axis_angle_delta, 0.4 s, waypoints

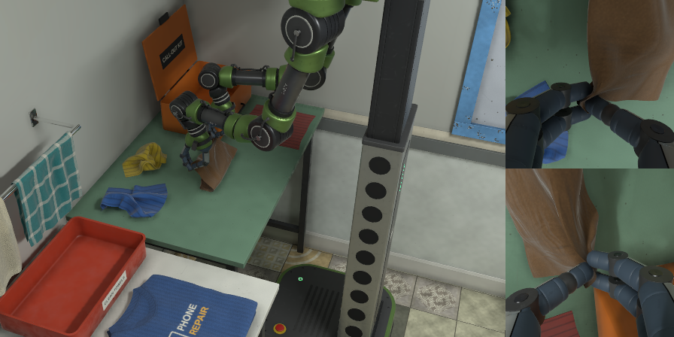R 502 -130 85, 24 0 -97, 97 0 24, 0, tips 0 -5 142, 12 6 144, -12 6 144. L 502 74 85, 24 0 -97, -97 0 -24, 0, tips 0 4 141, 12 -7 144, -12 -5 143. Base. Camera -278 1647 1401, 27 -75 -60, -94 -34 1

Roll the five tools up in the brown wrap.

right position: 1.1 0.0 -1.5; rotation: -0.03 1.00 0.01 2.7; gripper: 0.0; thumb: 0.0 1.7 -1.0; index: 0.0 -1.4 -0.6; middle: 0.0 -1.3 -0.7
left position: 1.0 0.0 -1.5; rotation: 0.03 1.00 -0.01 2.7; thumb: 0.0 -1.5 -0.8; index: 0.0 1.4 -0.7; middle: 0.0 1.2 -0.6
base: 0.0 0.0 0.0
